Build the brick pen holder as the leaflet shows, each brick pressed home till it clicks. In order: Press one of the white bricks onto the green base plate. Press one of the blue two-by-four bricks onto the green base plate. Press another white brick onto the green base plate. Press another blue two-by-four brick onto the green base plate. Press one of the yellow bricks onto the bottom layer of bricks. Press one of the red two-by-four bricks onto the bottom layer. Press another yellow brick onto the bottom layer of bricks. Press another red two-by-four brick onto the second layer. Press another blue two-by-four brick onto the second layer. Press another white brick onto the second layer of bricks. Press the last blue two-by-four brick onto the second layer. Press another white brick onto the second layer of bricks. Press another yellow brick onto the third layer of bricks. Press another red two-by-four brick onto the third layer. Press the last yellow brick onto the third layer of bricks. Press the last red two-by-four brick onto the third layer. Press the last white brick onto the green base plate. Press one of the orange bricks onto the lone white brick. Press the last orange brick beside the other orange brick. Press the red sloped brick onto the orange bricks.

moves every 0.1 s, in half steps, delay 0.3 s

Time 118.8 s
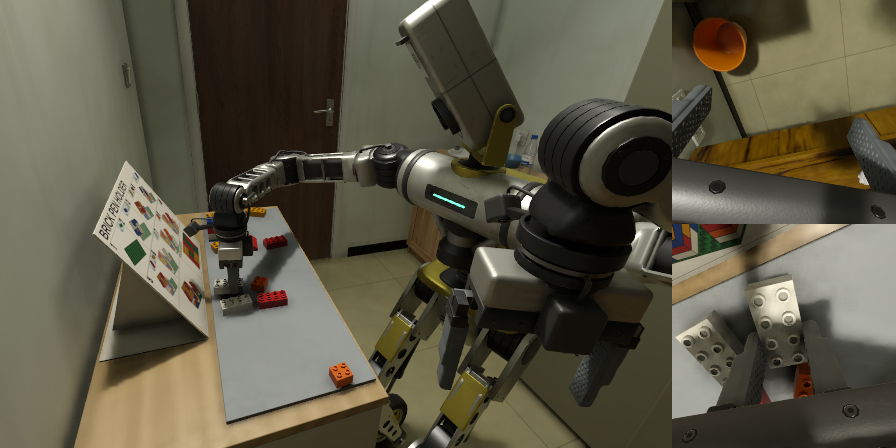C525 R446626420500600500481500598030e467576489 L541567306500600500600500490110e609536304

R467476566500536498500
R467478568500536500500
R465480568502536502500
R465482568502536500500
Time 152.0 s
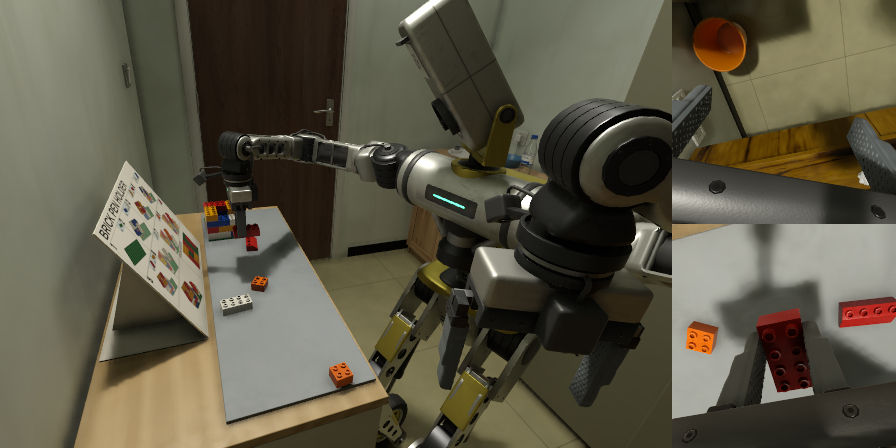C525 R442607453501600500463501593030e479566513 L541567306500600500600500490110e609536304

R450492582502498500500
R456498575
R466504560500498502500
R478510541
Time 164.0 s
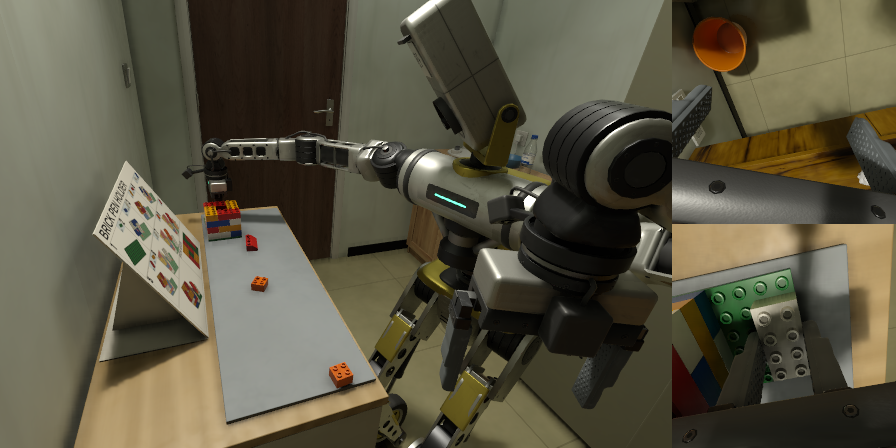C525 R409628515499600500461500592030e481568514 L542568306500600501600500490110e610535304

R500502500500500500510
hold
hold
hold
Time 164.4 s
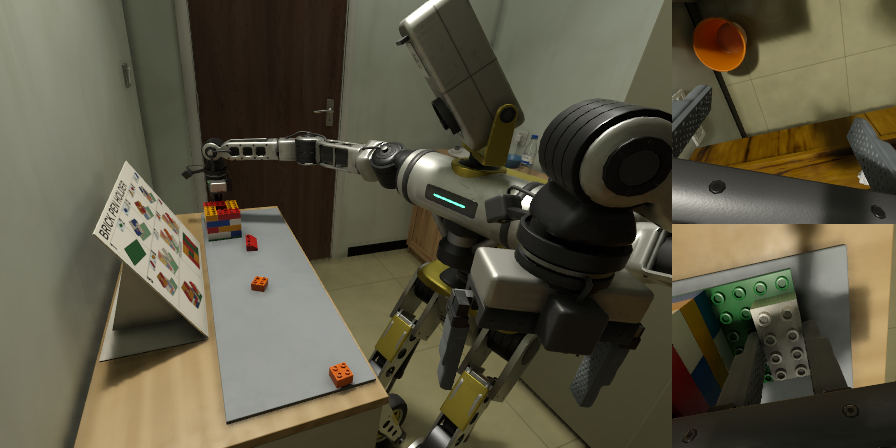C525 R409628515500600500461500592030e481568514 L541568306500600500600500490110e609536304

R500498500
R500484500
R500468500
R500448502
R502430500500498500503
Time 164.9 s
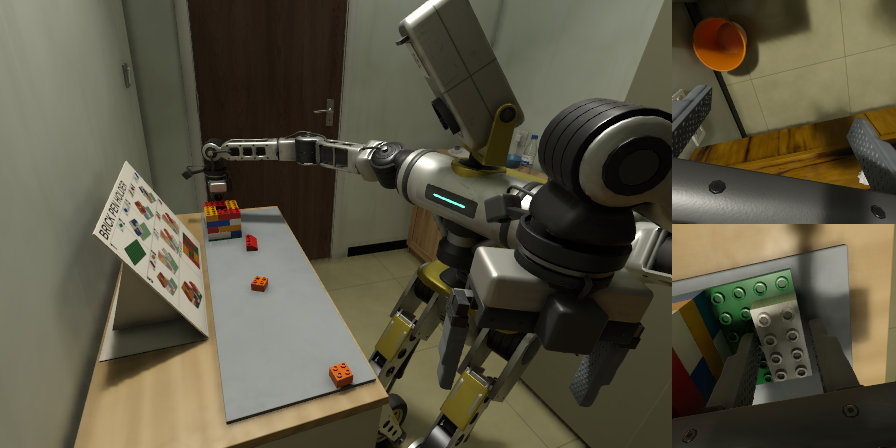C525 R409628515500600500461500592040e481568514 L541567306500600500600500490110e609535304

R503416494500494500500
R508416485500488500500
R523442455500480500500
R541472427500476498500
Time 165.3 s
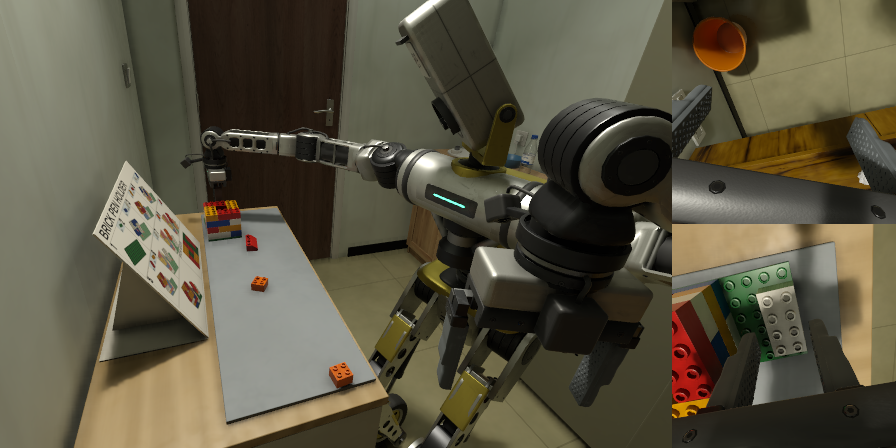C525 R409617515499600500460500592043e481566515 L541567306500600500600500490110e609535304

R550494416500474498500
R551504412500474500500
R551508410500474498500
R551512412500474498500
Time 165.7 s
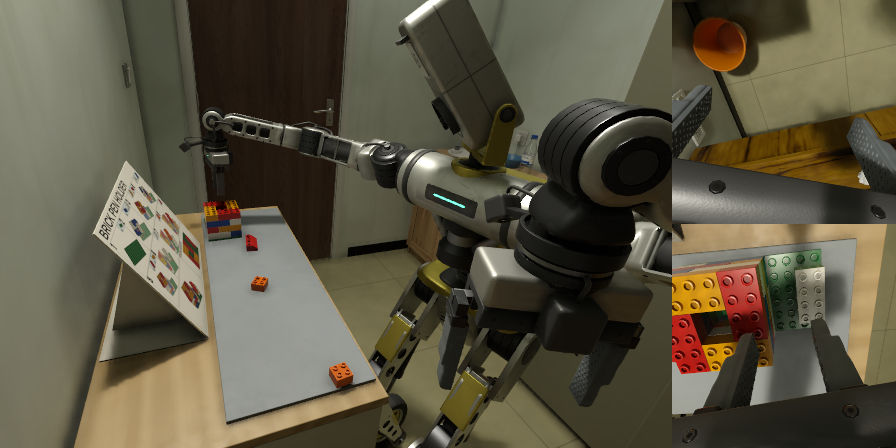C525 R414604506499600500448500585043e484563518 L541567306500600500600500490110e609535304

R551516412498474498500
R549516412498476498500
R549518412498476498500
R549518412500474500500
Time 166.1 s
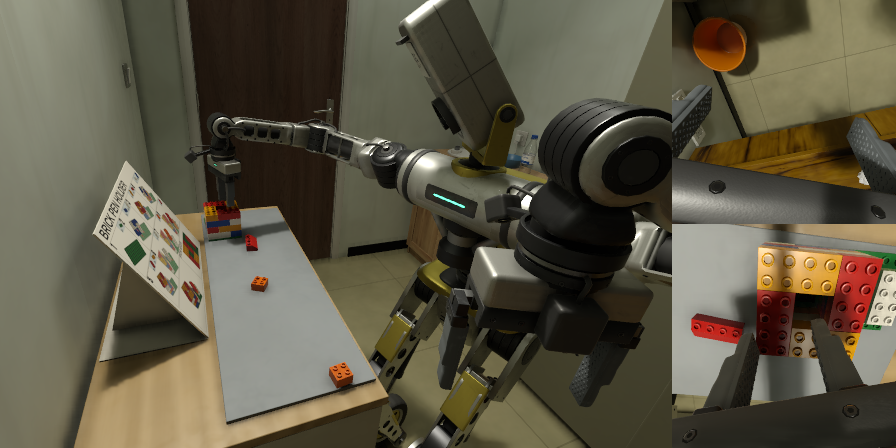C525 R423604489499600501434499575043e488560521 L541567306500600500600500490110e609535304

R549520414500474500500
R549520414498474498500e473516477
R547520415498474498500e469516469
R547522415500474500500e466520461
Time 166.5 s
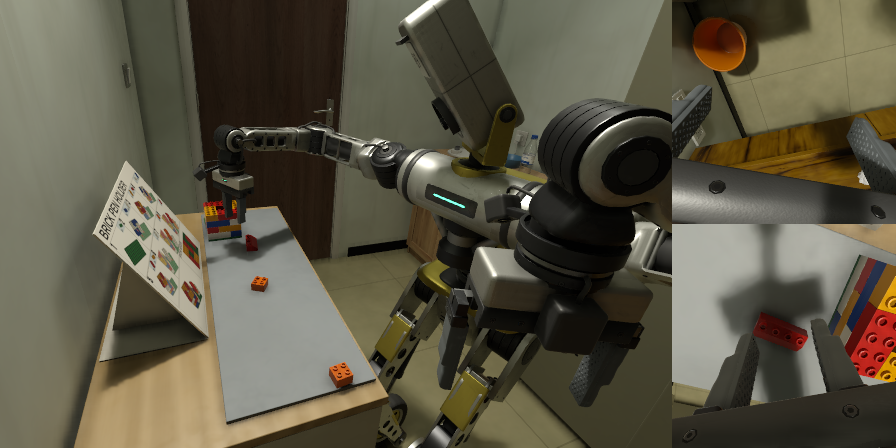C525 R434608470500600500421500561043e486562519 L541567306500600500600500490110e609535304

R547524415500476500500
R548526417500476500500
R546528423500474500500
R541528429498474498500
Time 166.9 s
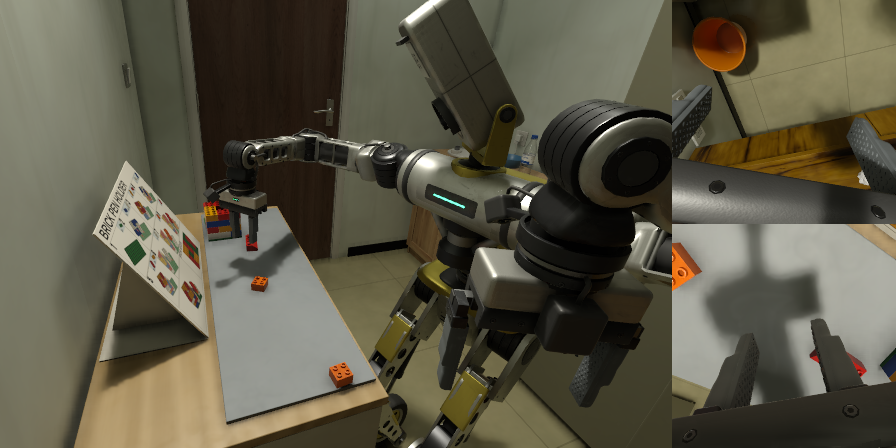C525 R445613451500600500410500544043e479567512 L541568306500600500600500490110e609536304

R531526447498480498500
R520524464500484500500
R510514483
R504506496
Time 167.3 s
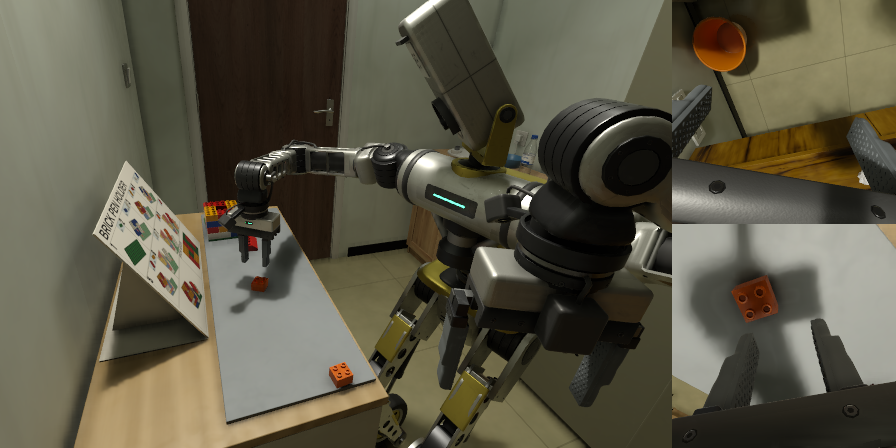C525 R456619431500600500403500523043e472573501 L541567306500600500600500490110e609535304

hold
R500500500
R498502500
R498518500
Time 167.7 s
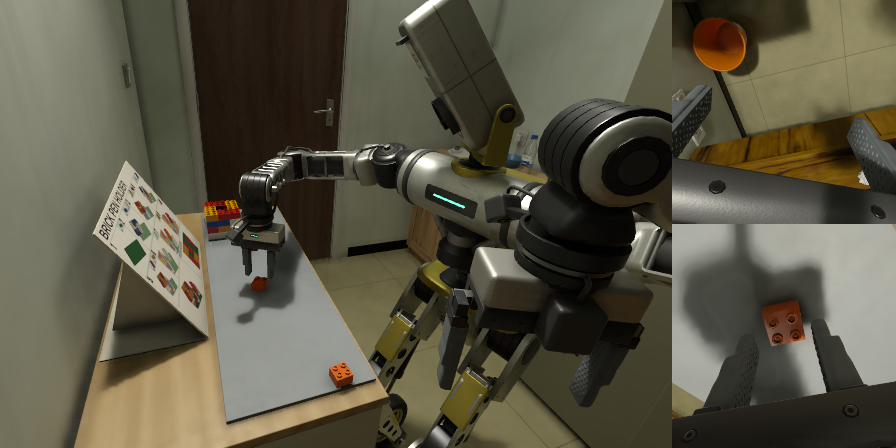C525 R459623426500600500401500516043e470576497 L541567306500600500600500490110e609535304

R500534500
R500532500
R500520500
R500510500
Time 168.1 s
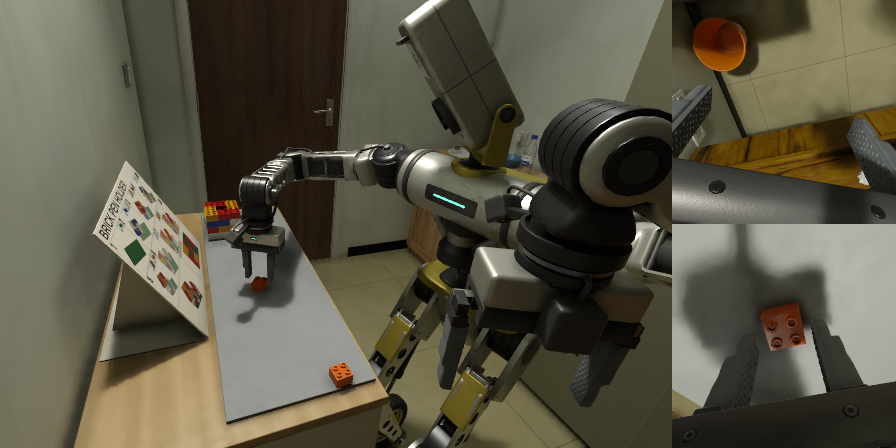C525 R459624426500600500401500516043e470576497 L541567306500600500600500490110e609536304

hold
R500500500
R500498500500500500460
R500500500500500500460
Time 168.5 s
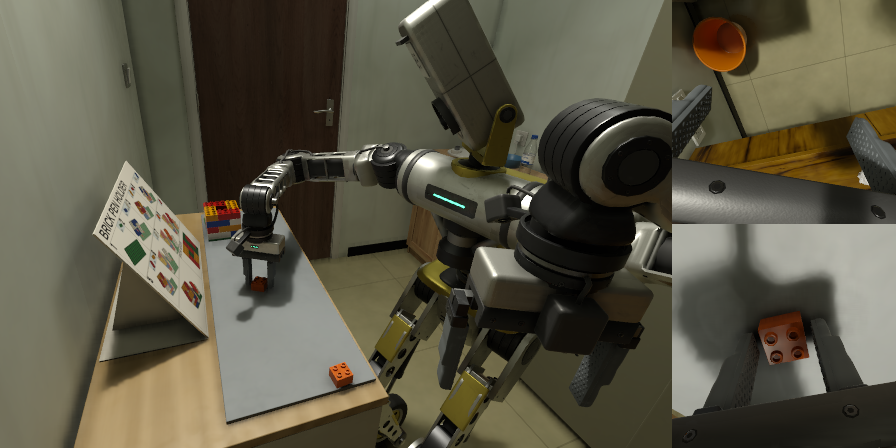C525 R459629426500600500401500516043e471578497 L541567306500600500600500490110e609536304

R500500500500500500469
hold
R500498500500498500500
R502488504500496500500
R503474514500494500500
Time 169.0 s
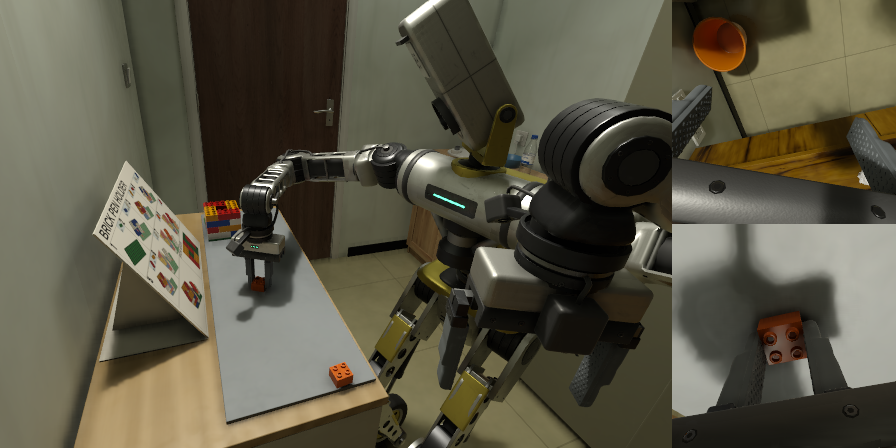C525 R459629426500600500401500516030e471578497 L541567306500600500600500490110e609536304

R500466534500490500500
R492462555500488500500
R479458573500488500500
R469456584500486500500
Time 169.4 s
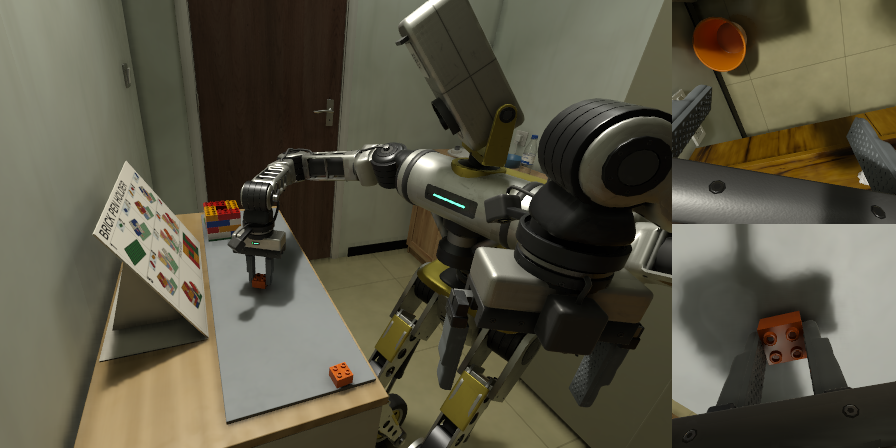C525 R460627427500600500401500514030e471576499 L541567306500600500600500490110e609536304

R461460589500486500500
R455462589500488500500
R453464587500488500500
R451468588502486500500
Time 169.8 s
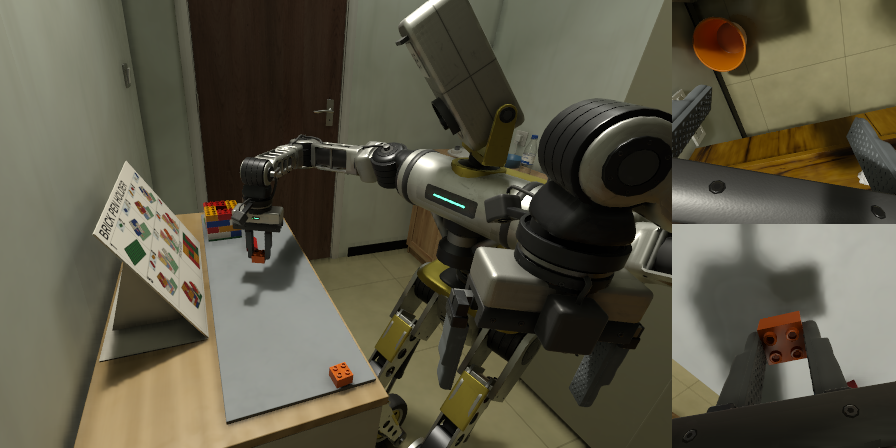C525 R455617443500600500400500503030e478568511 L541567306500600500600500490110e609536304

R449470588502486500500
R449472588500486500500
R447476588500486500500
R443480586502488500500
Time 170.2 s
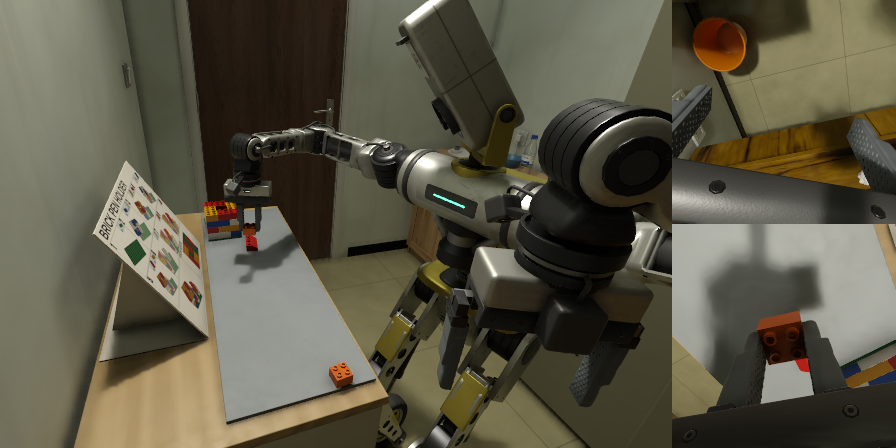C525 R445609462500600500400500493030e487561521 L541567306500600500600500490110e609536304

R441484587502488500500
R441490587500486502500
R439496585500486502500
R436504583502486502500
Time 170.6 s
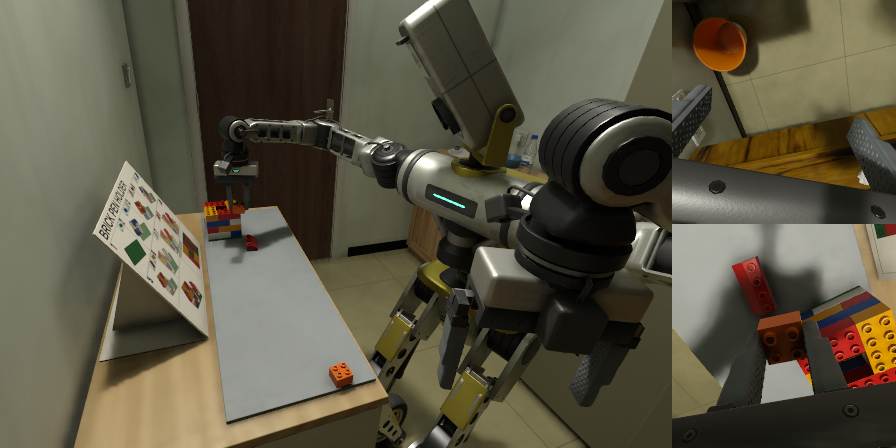C525 R433604482500600499401500484030e491558524 L541567306500600500600500490110e609536304

R434518579502486502500
R433532571502486500500
R441550552502486500500
R453562533502488502500e466518463
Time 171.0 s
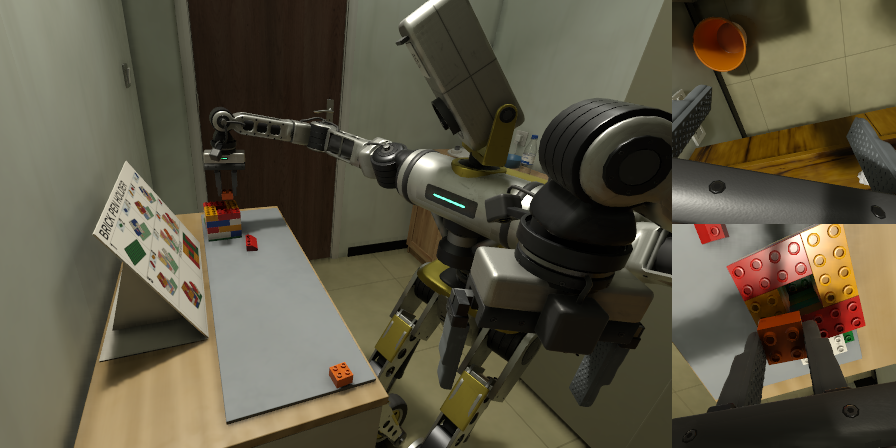C525 R420603501500600499404500474030e488560521 L541567306500600500600500490110e609536304

R467558515502490502500
R480546502502490502500
R490532497
R496516498
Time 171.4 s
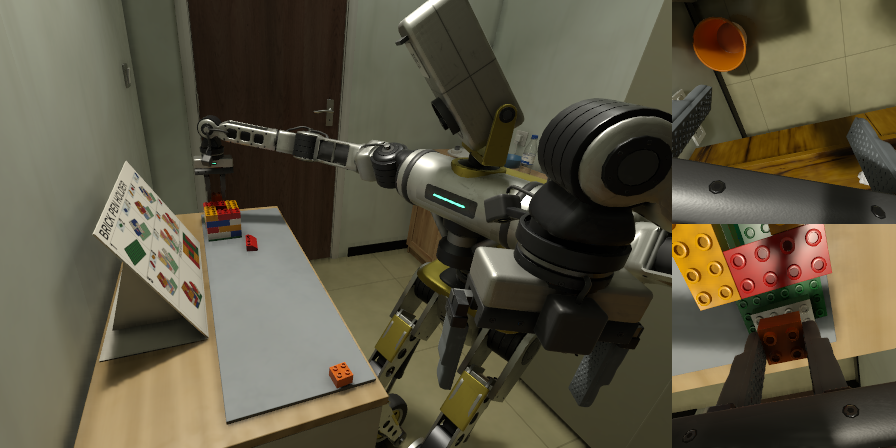C525 R408613513501600499407501464030e479566512 L541567306500600500600500490110e609535304

R500508498
hold
hold
hold
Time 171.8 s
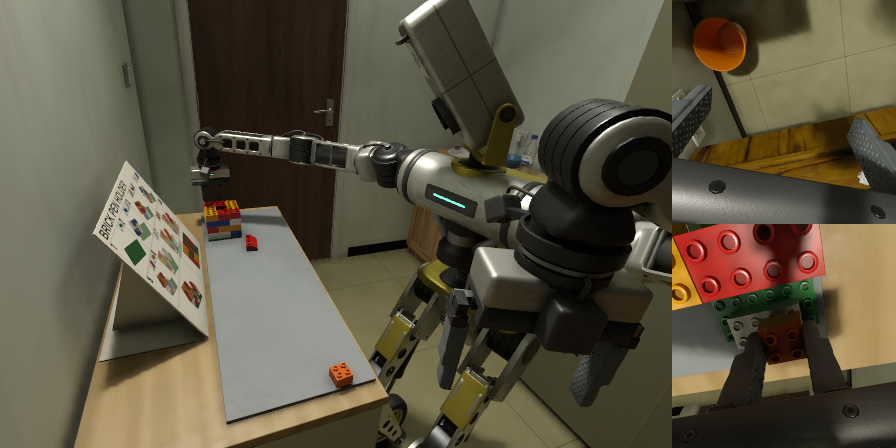C525 R405620514500600500408500460030e477568510 L541567306500600500600500490110e609535304

R500504500
R500506500498500500500
R500508500
R500508500
R500512500
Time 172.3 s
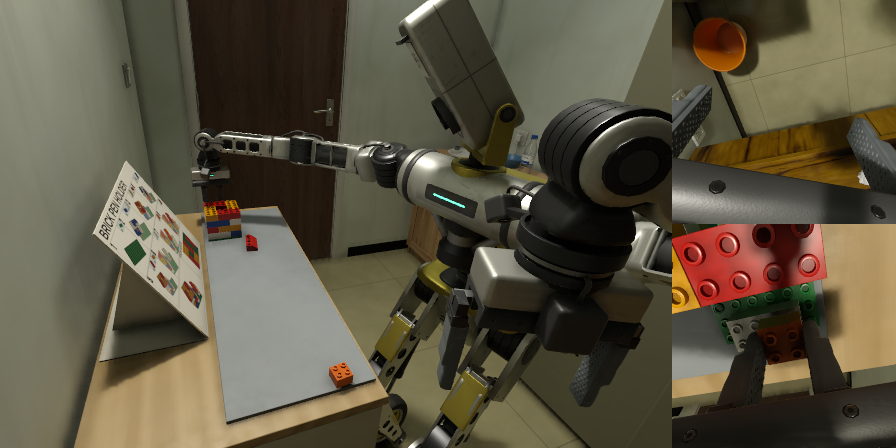C525 R405620514500600500408500460030e477568510 L541567306500600500600500490110e609535304

R500518500
R500524500
R500528500
R500516500
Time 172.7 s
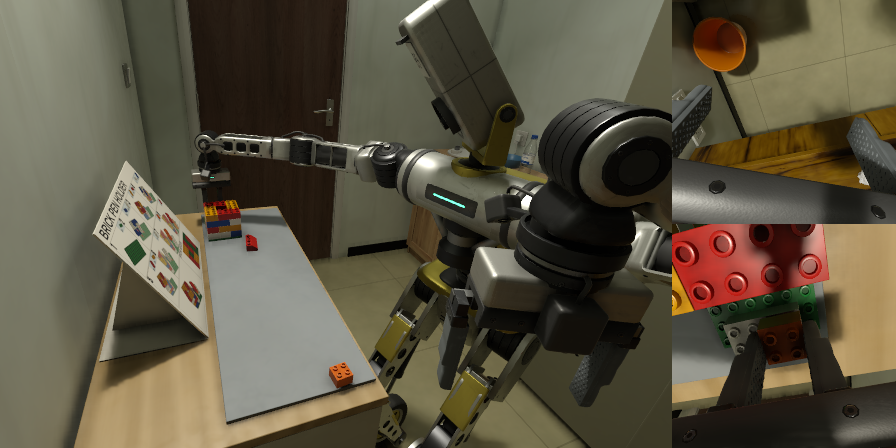C525 R405622514500600499408499461030e477568510 L541567306500600500600500490110e609535304

R500506500
R500502500
hold
hold
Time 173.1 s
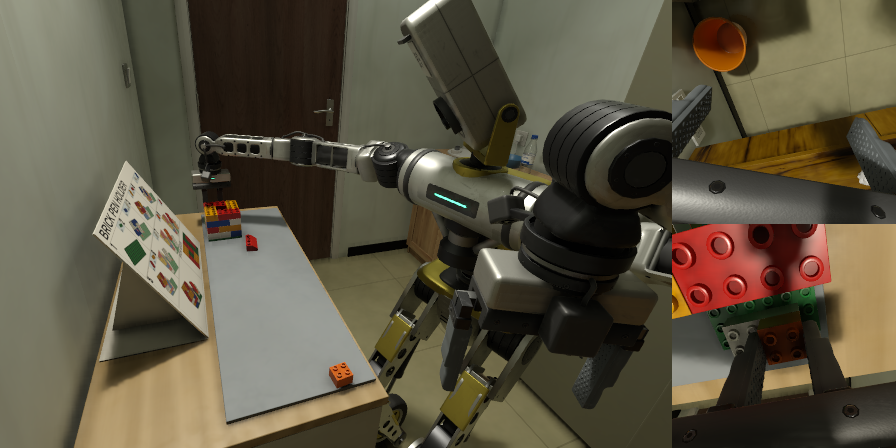C525 R405623514499600500408499461030e477568510 L542568306500600500600500490110e610535304

R500502500500500500510
hold
hold
hold
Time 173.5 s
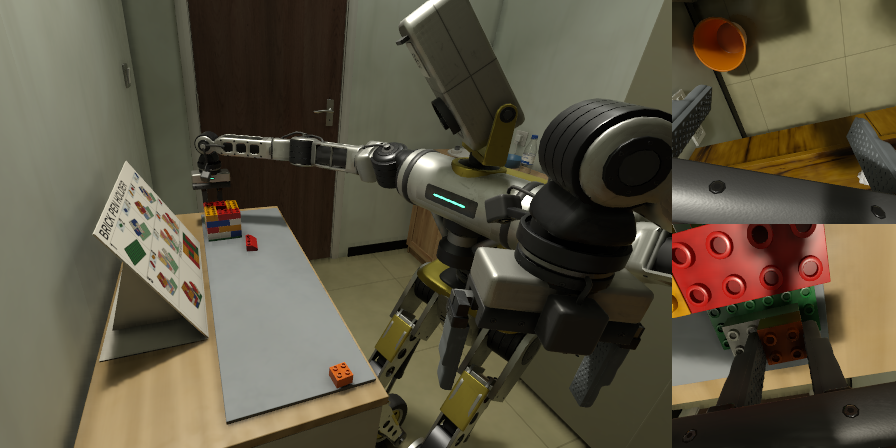C525 R405623514500600500408500461030e477568510 L541567306500600500600500490110e609535304

R500492500500500500503
R500476500
R502458496
R507442489
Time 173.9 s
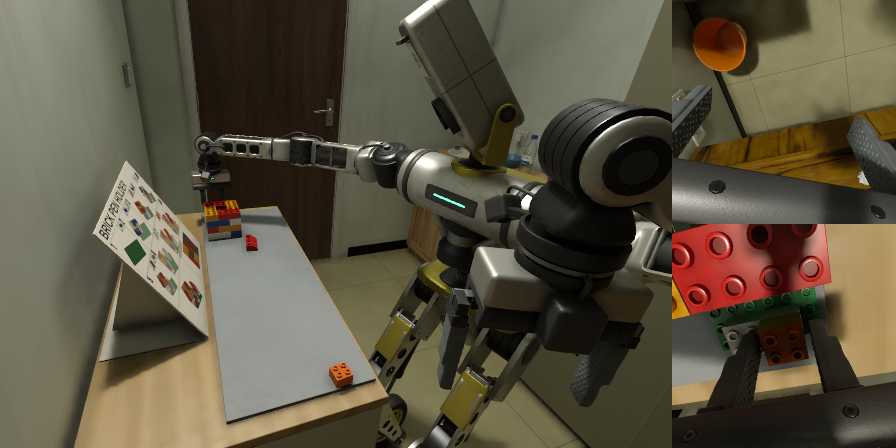C525 R405623514500600500408500461043e477568510 L541567306500600500600500490110e609535304

R519436472500498500500
R537442446
R552454424
R559468413
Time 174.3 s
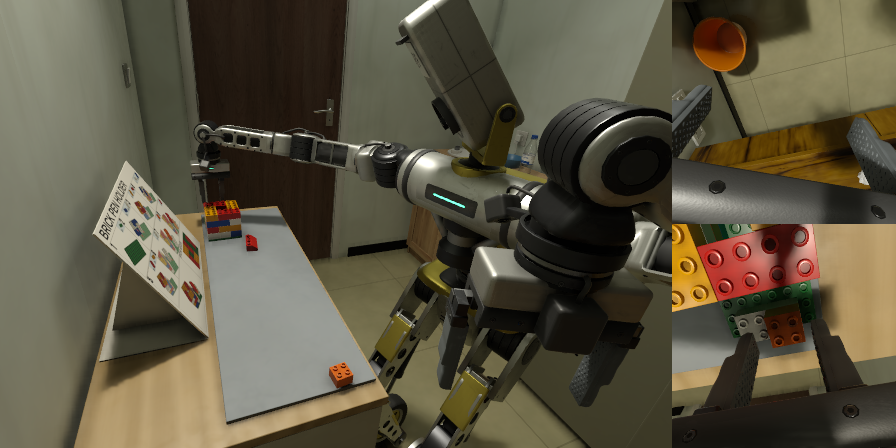C525 R405615513500600500408500461043e478566511 L541567306500600500600500490110e609535304

R561480411
R563488409
R563494409
R563496407498498498500
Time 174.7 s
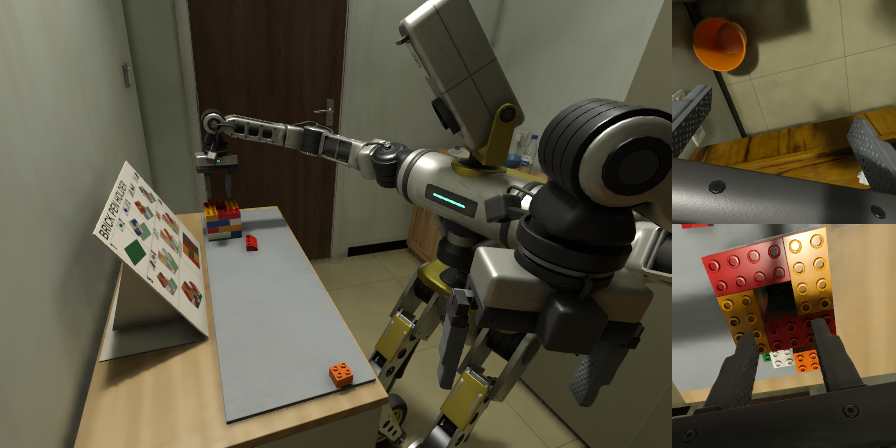C525 R416604498499600500409499460043e484562518 L541567306500600500600500490110e609535304

R563500407
R563502407
R561504407
R561504407500498498500
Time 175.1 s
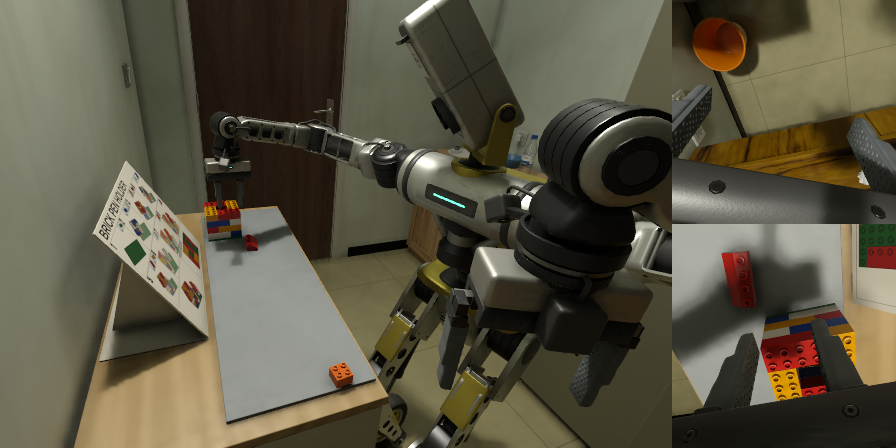C525 R431602475499600500409499459043e487561520 L541567306500600500600500490110e609535304

R563506409
R561508409e464516460
R561508409
R561508409
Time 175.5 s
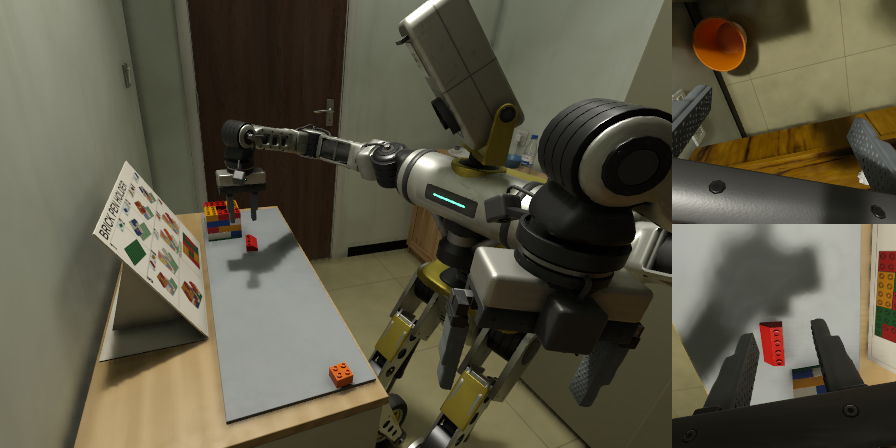C525 R445602455500600500409500458043e482564516 L541567306500600500600500490110e609535304

R561512411
R561512411498498500500
R561512409e463510417
R561514409e465490417
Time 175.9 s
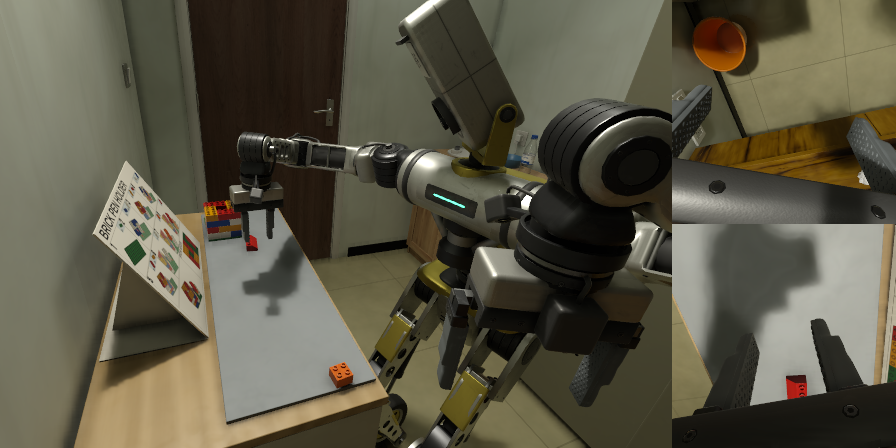C525 R458604434500600500409500458043e473568504 L541567306500600500600500490110e609535304

R561514409e470490409
R561514411500500498500e476490406
R561516411e484490401
R561518411500498500500e491500398
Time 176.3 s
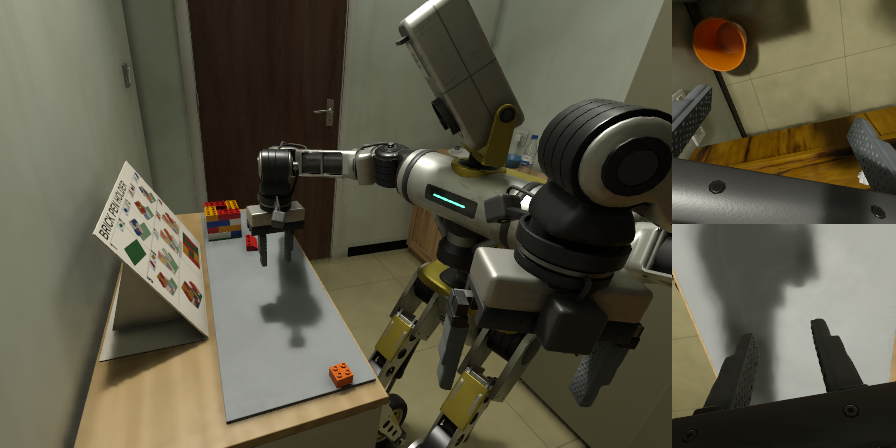C525 R470607417499600500410499457043e465571487 L541568306500600500600500490110e609536304

R559520411
R559520411
R561522411
R561524411
